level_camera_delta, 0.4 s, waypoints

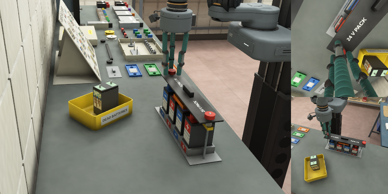R 105 410 1037, 0 100 0, 6 0 -100, 35. Camera 561, 2 45 90, 100 -4 0

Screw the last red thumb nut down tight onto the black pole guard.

R500500501500564500485
